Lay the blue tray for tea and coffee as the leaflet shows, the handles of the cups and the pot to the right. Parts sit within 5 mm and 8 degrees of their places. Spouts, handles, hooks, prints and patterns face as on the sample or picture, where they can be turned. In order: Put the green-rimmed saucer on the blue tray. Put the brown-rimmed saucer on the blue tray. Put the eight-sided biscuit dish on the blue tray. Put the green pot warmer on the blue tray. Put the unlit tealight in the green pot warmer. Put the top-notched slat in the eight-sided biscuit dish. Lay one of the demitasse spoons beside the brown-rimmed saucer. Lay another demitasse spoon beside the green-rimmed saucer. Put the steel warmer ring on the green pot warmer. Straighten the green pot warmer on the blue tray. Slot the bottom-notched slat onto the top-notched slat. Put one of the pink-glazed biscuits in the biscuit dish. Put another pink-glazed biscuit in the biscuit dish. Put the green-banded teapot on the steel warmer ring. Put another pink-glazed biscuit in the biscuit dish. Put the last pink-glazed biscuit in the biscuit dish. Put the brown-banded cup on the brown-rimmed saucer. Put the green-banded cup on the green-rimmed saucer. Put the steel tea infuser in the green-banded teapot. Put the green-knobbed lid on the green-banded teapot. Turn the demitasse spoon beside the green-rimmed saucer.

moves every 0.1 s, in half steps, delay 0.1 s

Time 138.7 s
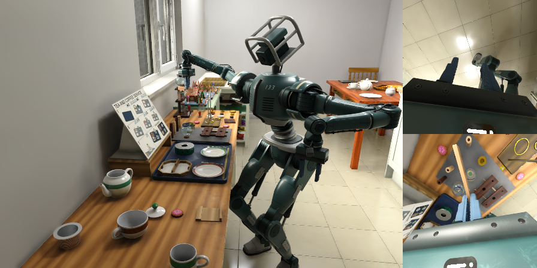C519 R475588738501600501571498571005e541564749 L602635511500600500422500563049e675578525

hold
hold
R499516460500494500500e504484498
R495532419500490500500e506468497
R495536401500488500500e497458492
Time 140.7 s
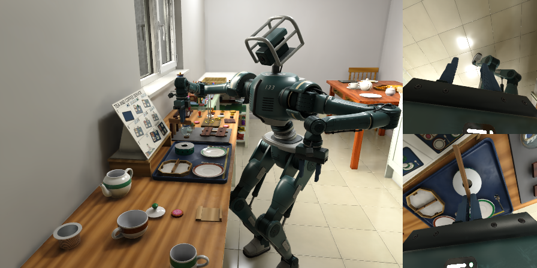C519 R471620653501600501540499592005e497586722 L602636511500600500422500563049e675578525

R495536401500488502500e456510424
R495536403498488502500e463510423
R495536403498486500500e467510420
R495536403498486500500
R495538403500488500500
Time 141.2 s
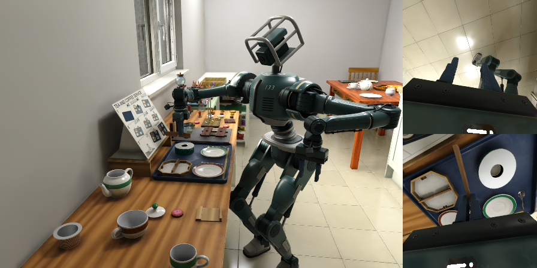C519 R470630626501600501529499596005e485590700 L602636511500600500422500563049e675578525

R495538403500488502500
R495536403498488502500
R495538405498488500500
R496542417500490500500
R496544431500492502500
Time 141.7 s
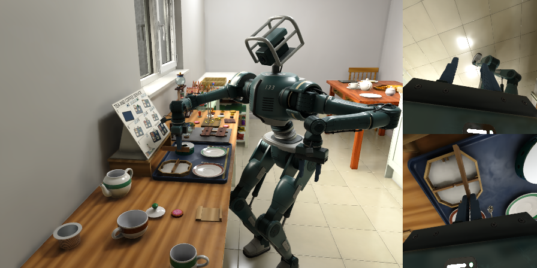C519 R469641601501600501518499598005e482595675 L602635511500600500422500563049e675578525

R497540455498494502500
R499534478498496500500
R499518492
hold
hold
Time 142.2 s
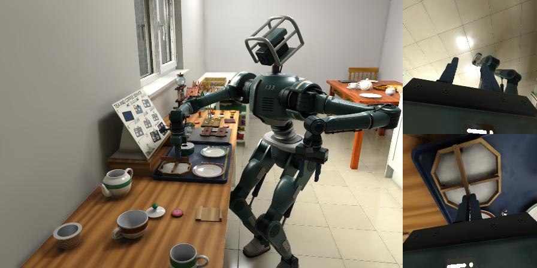C519 R469649592500600501514499599005e483598665 L602636511500600500422500563049e675578525

hold
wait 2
R500512502
R500524502
R500534502
R500536500
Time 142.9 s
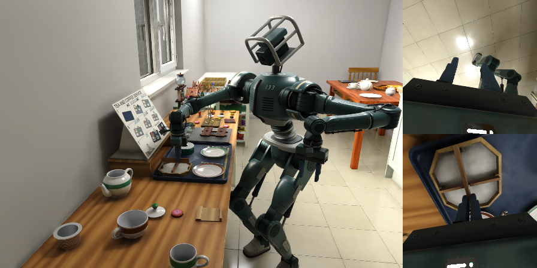C519 R469651592500600501514499599005e484599665 L602636511500600500422500563049e675578525

R500532500
R500526500
R500524500
R500522500
R500520500
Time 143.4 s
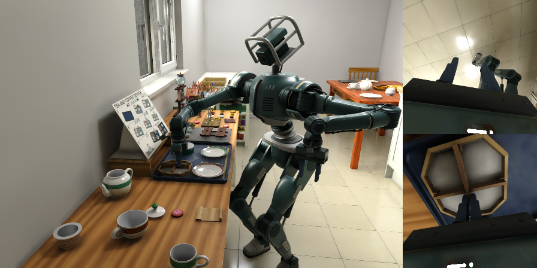C519 R469659592500600501514499599005e485602665 L602636511500600500422500563049e675578525

R500520500
R500526500
R500530500
R500532502
hold
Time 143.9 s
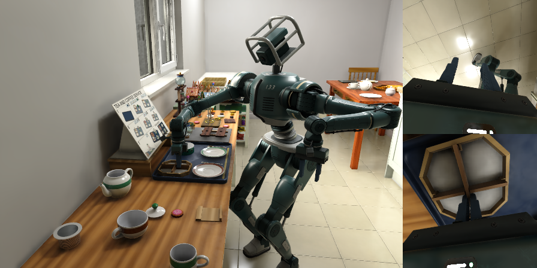C519 R469659592500600500514500599005e485602665 L602635511500600500422500563049e675578525

hold
R500522500
R500514500
R500506500
R500502500
R500500500
hold
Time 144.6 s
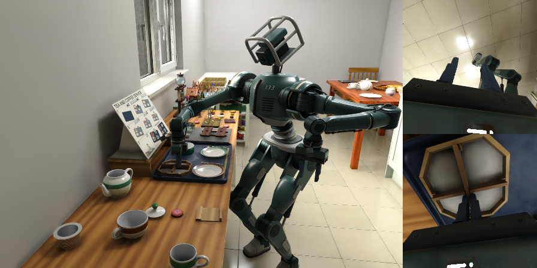C519 R469659592500600501514499599005e485602665 L602636511500600500422500563049e675578525

hold
R500500500502500498510
hold
R500500500500500500500
hold
hold
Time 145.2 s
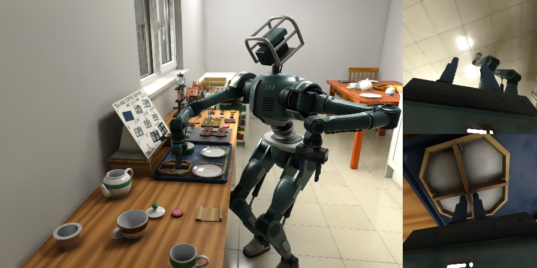C519 R469659592501600501514499599015e485602665 L602635511500600500422500563049e675578525

hold
R498476502
R497448506500502500540
R494432521500502500540
R491432539500502500540
R487440563500504500532
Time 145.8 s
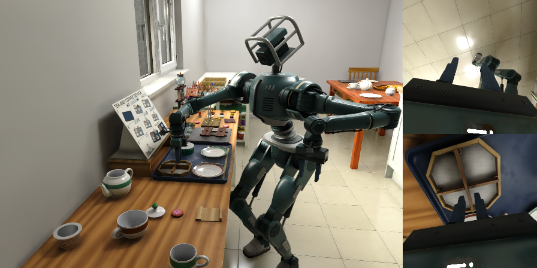C519 R468650594500600501515499599025e483598667 L602636511500600500422500563049e675578525

R480450582500504500500
R477462596500504498500
R479468598500506498500
R478472600502506500500
R476472600502506500500
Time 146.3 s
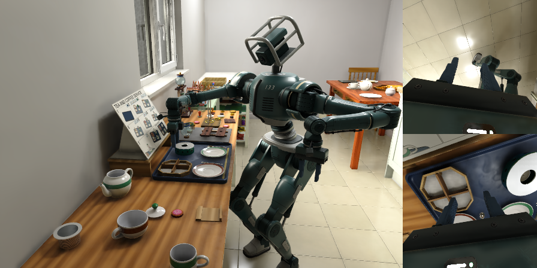C519 R463637616501600500519499598057e482592687 L602635511500600500422500563049e675578525

R476470600
R476470600500506500500
R478470600500506500500
R478472600500506498500
R476472600500506500500
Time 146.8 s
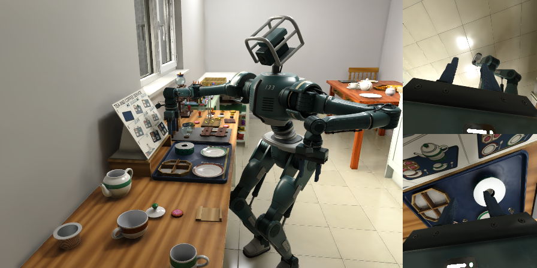C519 R457629643500600501524499597057e489586709 L602636511500600500422500563049e675578525

R476470600502506500500
R476470600502506500500
R477470598
R477472598500504500500
R476474600500506500500
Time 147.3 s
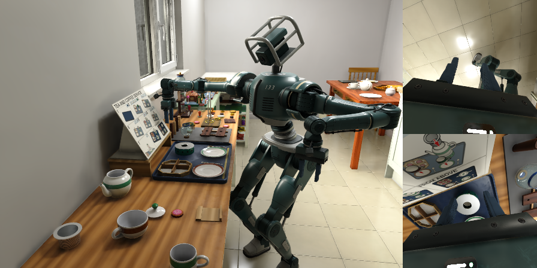C519 R450621670501600501529499596057e498580725 L602636511500600500422500563049e675578525

R478482602500506500500
R478490602500506500500
R476506600502506500500
R477522596502506500500
R479540592500506500500
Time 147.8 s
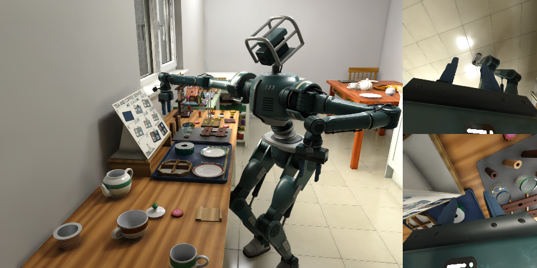C519 R444617697501600501534499594057e507576734 L602636511500600500422500563049e675578525

R480550590
R480556590502504500500
R480556588502506500500
R480556586
R482560585500504502500
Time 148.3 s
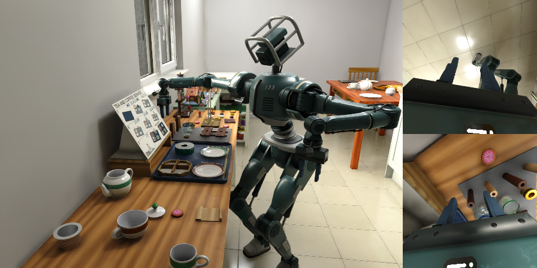C519 R438630722501600501538499592057e511575736 L602636511500600500422500563049e675578525

R483568575500504500500
R484574565502504500500
R488570549
R492558533502502502500
R496534516
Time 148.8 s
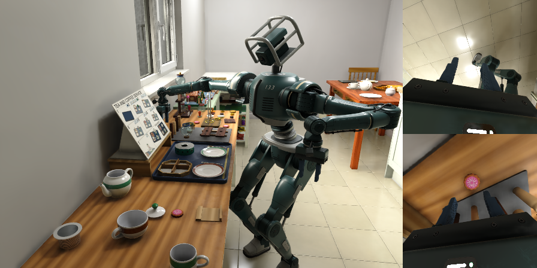C519 R434648741501600501541499591057e507580733 L602635511500600500422500563049e675578525

hold
R500498502500500500500
hold
hold
R498516496
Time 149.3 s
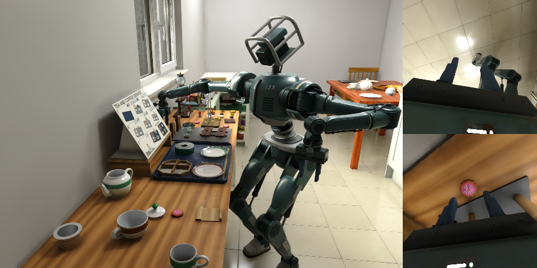C519 R433653743501600501542499591057e505582732 L602636511500600500422500563049e675578525

R498530496500502500500
R498540498
R498538500
R500534500
R500528500
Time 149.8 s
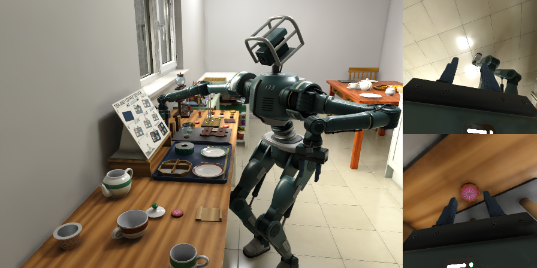C519 R433660743501600501543499591057e504585729 L602636511500600500422500563049e675578525

R500522500
R500516500
R500510500
hold
hold
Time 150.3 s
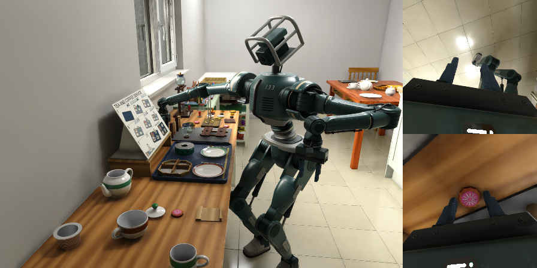C519 R433665743501600501542499591057e502587728 L602636511500600500422500563049e675578525

hold
R500500500500500500490
hold
hold
hold
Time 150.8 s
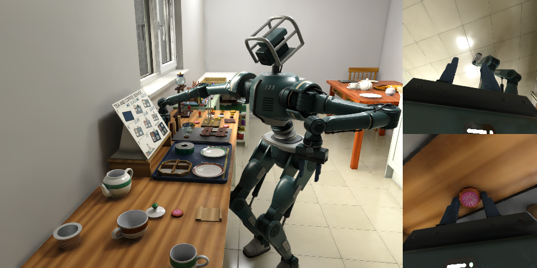C519 R433666743501600501542499591047e502588728 L602636511500600500422500563049e675578525

hold
hold
R500500500500500500497
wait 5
R500474500
R500446496
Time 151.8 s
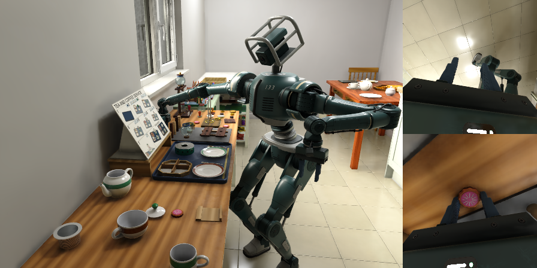C519 R433665743501600501542499591045e502588728 L602636511500600500422500563049e675578525

R503426488500498500500
R507420477500494500500
R511420459500490500500
R517422442498488500500
R520428430498486500500
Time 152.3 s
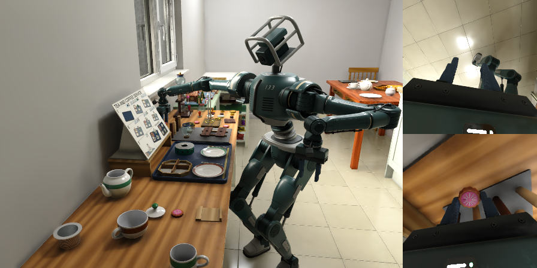C519 R435645736501600501538499593045e508579734 L602636511500600500422500563049e675578525

R521434424500484500500
R522442418500482500500
R524448414500482498500
R525458408498480498500
R525468404498478500500
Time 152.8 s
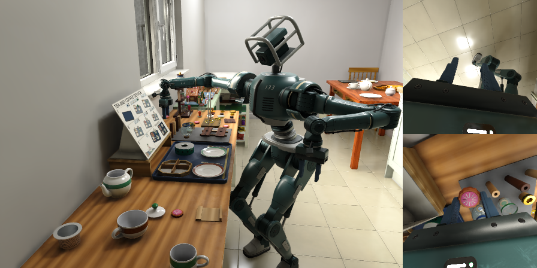C519 R441629714501600501523498597045e512574737 L602636511500600500422500563049e675578525

R527476402498478500500
R527480402500480500500
R528486401500478498500
R528492399498478498500e469514476
R528502399498478500500e465510470
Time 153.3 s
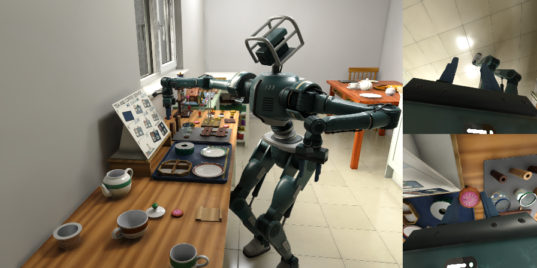C519 R449623687501600501502499600045e507577734 L602636511500600500422500563049e675578525

R528508401500478500500
R527518402500478500500
R527524402498480500500
R527530402498480500500
R527532404500478500500
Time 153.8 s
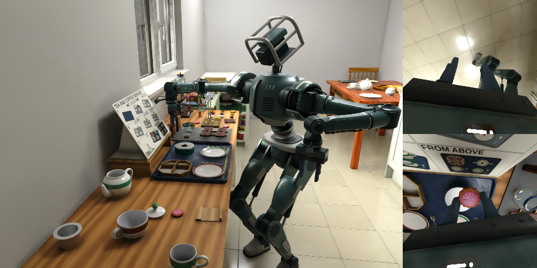C519 R456627661500600501482500598045e498581724 L602635511500600500422500563049e675578525

R527532404500478498500
R527530402500480500500
R527530402500480500500
R529532405500478500500
R527530404498478500500
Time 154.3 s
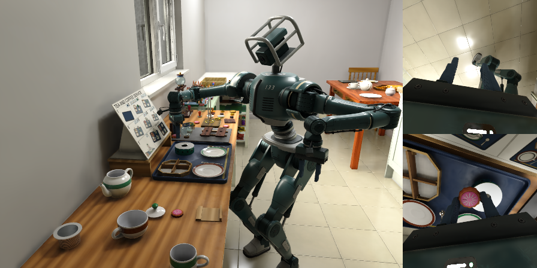C519 R464636635501600501463499593045e488589706 L602636511500600500422500563049e675578525

R527530404498480500500
R527530402498480500500
R527532404500480500500
R524536416500482500500
R520540430500484502500
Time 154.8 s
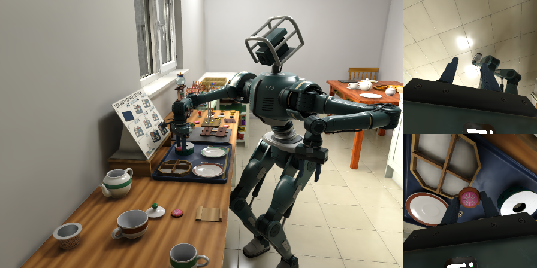C519 R471644609501600501446499584045e483596684 L602636511500600500422500563049e675578525

R513536455498490502500
R507530475498494500500
R501518490
hold
hold
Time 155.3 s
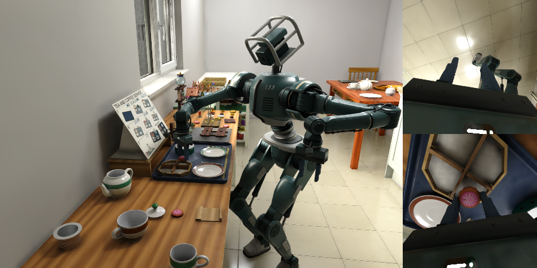C519 R474652600501600501440500580045e484600674 L602636511500600500422500563049e675578525

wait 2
R502510502502500498500
R502522504505500494500
R502530504
R502532502
R502530500
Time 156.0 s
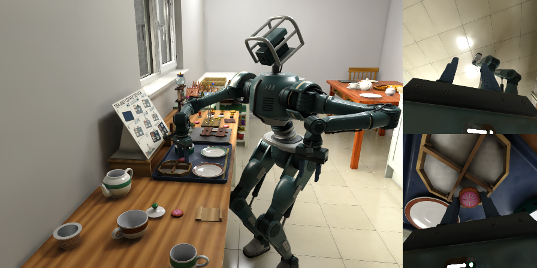C519 R474656601503600503440500580045e484601674 L602636511500600500422500563049e675578525

R500526500
R500520500
R500514500
hold
R500502500
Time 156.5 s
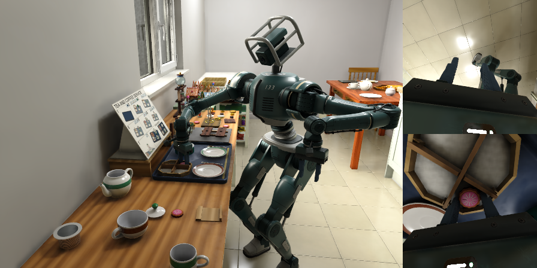C519 R474662601503600503440500580045e485604673 L602636511500600500422500563049e675578525

hold
hold
R500502500500500498504
hold
hold
hold
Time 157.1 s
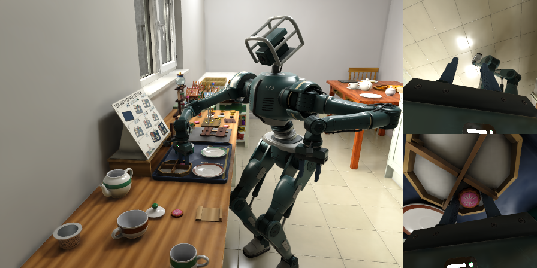C519 R474663601504600503440500580049e485604673 L602636511500600500422500563049e675578525

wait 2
R500476500
R500450500
R500432500
R504426498
R512420497
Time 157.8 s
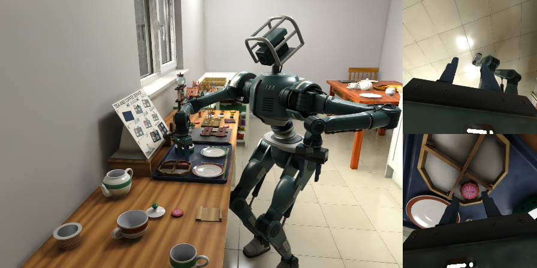C519 R474652601503600502440500580049e484600674 L602636511500600500422500563049e675578525

R525420497
R541422495e491466493
R555426490e487444488
R566430487e487434486
R572434488e490430483
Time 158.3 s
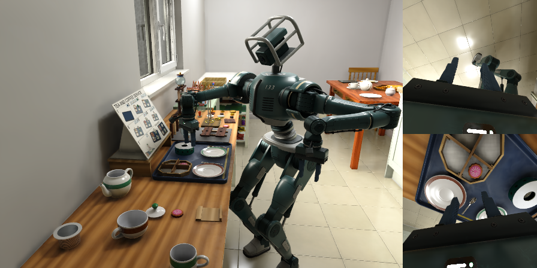C519 R484631599503600503440500580049e481590672 L602635511500600500422500563049e675578525

R572436488e495434477
R568438490e497438477
R557444493
R543456495e502464482
R523474495e501476490
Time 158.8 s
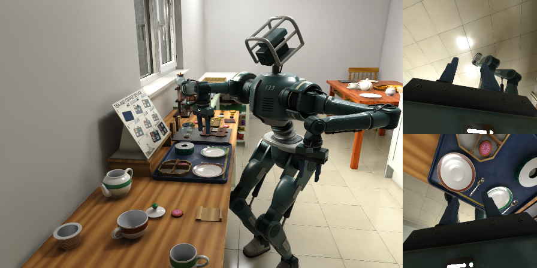C519 R502614597503600503440500580049e479573667 L602636511500600500422500563049e675578525

Re500490498
R502502500
hold
hold
B500498496
B500496489
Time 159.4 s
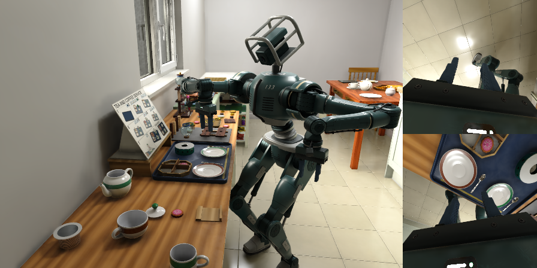C519 R504612596504600503440500580049e480570665 L602636511500600500422500563049e675578525

B500493481
B500489474
B500486467
B499484460
B499481454
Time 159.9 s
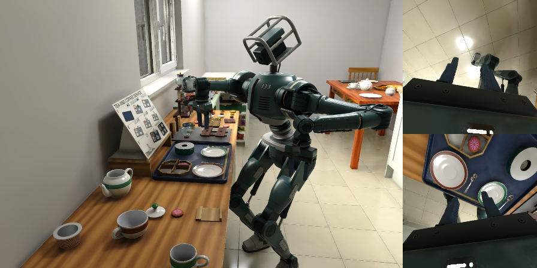C519 R499612608504600502447500585049e480570678 L590636515500600500427500569049e664578523

B499478447
B499476441
B498474436
B498472432
B498471427
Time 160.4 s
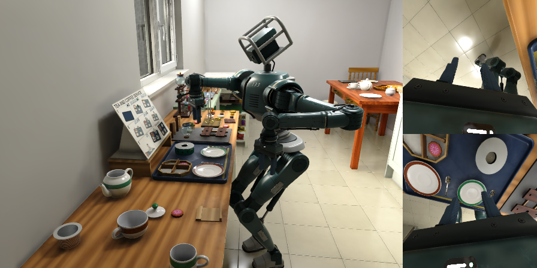C519 R491612639504600501465500594049e487570712 L561636529500600500443500582049e635578523

B498470423
B498468420
B498467419
B498466417
B497466416
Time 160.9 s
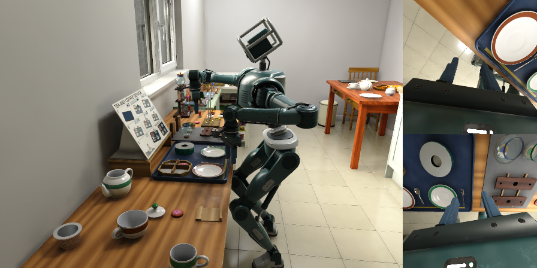C519 R491612685505600500494500600049e508570756 L526636559500600500469500595049e596578532

B497466415
B497466416
B498467418
B498467420
B498468422
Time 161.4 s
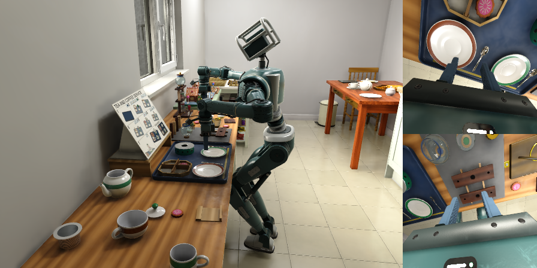C519 R506612732504600499525500597049e545570794 L501636602500600500500500600049e558578554

B498470425
B498472429
B498473434
B498475439
B499477444
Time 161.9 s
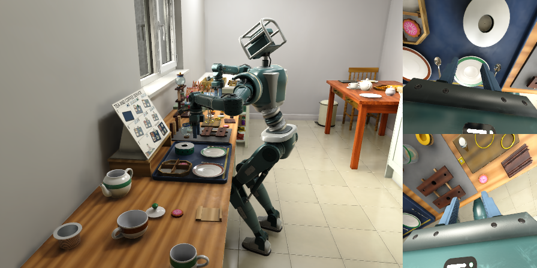C519 R528612765504600498548500587049e585570817 L490636641500600500525500597049e532578583

B499480450
B499483456
B500485463
B500488471
B500491478
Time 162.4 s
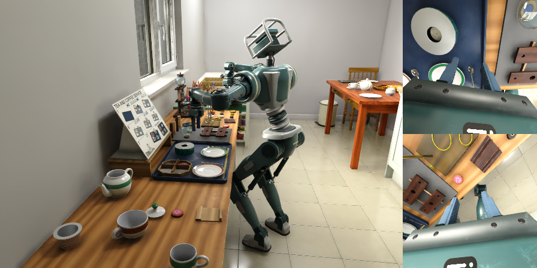C519 R552612787503600497565500576049e614570826 L489635673500600500544500590049e519578605

B500494485
B500497493
hold
hold
R541510513 L499488540500494498508
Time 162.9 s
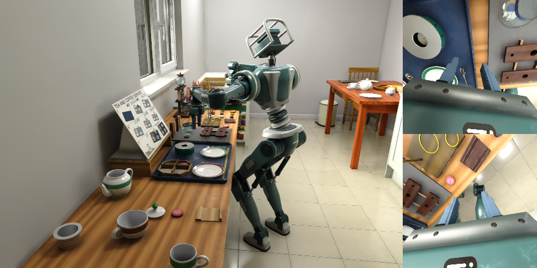C519 R558612792503600497569500573049e622570827 L490635680500600500549500587049e517578611

R584520526 L499478582498490498500
R601526534500500502500 L498476602496488498500
R599524532 L498482600498488496500
R599522528 L498486600498488496500
R599522530502500500500 L498488600498488496500
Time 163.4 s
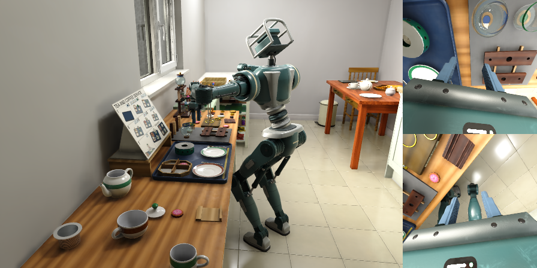C519 R577617798502600497569501573049e643574830 L489631700502600498541501591057e498574626

R599522532 L498488600498488496500
R599522532 L498486600500486496500e454480599
R599522532 L498486602500486496500e462478598
R599522534 L498486602500488496500
R596522537502500500500 L498488600500488496500
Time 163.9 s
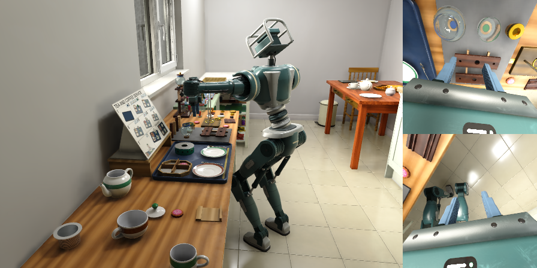C519 R604623806501600498569501573049e676576823 L489628727507600497530500596057e483569654

R596522539 L498486600500488496500
R597522535 L498486600500488496500
R599522530 L498488600500488496500
R598526523e575484410 L496492600500488498500
R594528519502500500500e563486409 L496494600500486498500
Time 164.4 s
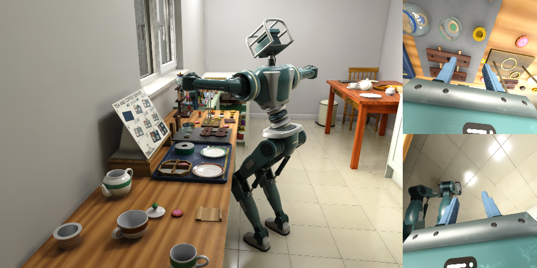C519 R630629815501600498569501573049e703572802 L488624754511599498519500598057e480567681

R579530517 L498500600500486496500
R561528513 L498506600500488496500
R533518508 L497520598500488496500
L498532590500490498500
L497552578500490498500
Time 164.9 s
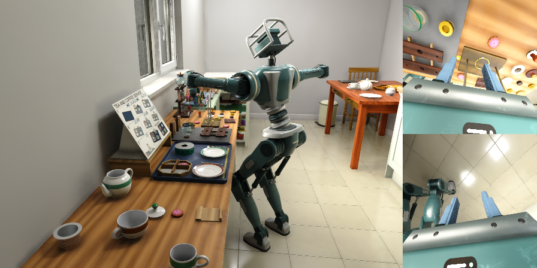C519 R648636819500600499569501573049e713569785 L488625782516599498507501600057e486569708

L497570564502492498500
L496584550502494500500
L495588540502496500500
L497580528500496500500
L496564520
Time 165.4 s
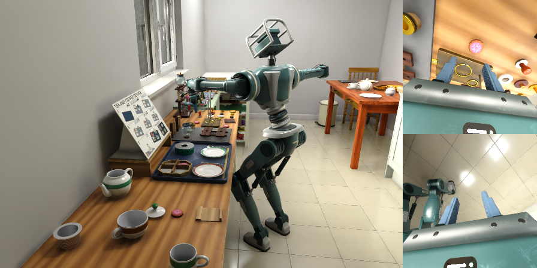C519 R648636819501600499569500573049e713569785 L487643798518598500500500600057e498580727

L497536510
hold
R500500500
hold
L498502500
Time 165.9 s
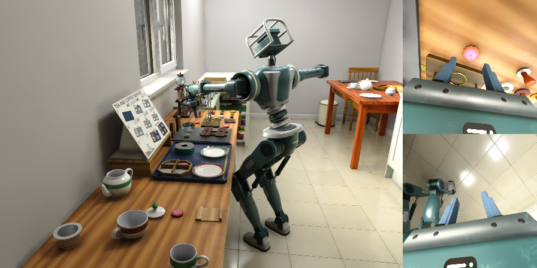C519 R648636819501600499569500573049e713569785 L487652801518598500498501600057e503585732

L500514502
L502530502
L500538502
L500538502502500500500
L500534500
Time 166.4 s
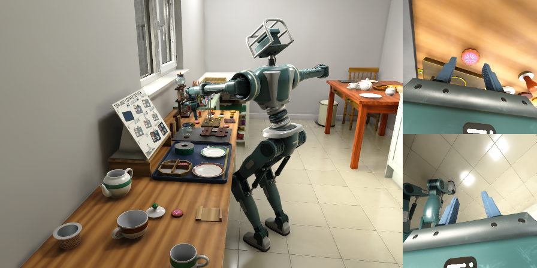C519 R648636819501600499569500573049e713569786 L487658801518598500498501600057e506588734

L500528500
L500520502
L500516500
L500510500
hold
